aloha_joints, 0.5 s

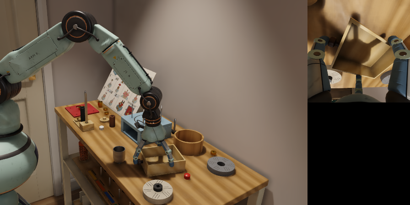R joints 36 42 92 12 34 -28, 456 -332 45, 12 -3 -99, 95 -29 12, 142, tips 0 -82 146, 71 41 145, -70 41 145. Torso joints 283. Base. Camera -110 -1091 641, 54 76 -36, 82 -56 5
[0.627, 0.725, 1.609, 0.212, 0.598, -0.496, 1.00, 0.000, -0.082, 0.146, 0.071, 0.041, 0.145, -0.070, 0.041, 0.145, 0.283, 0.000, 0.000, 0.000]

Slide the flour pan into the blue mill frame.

[0.627, 0.725, 1.609, 0.212, 0.598, -0.496, 0.90, 0.000, -0.057, 0.151, 0.033, 0.021, 0.153, -0.029, 0.018, 0.151, 0.283, 0.000, 0.000, 0.000]
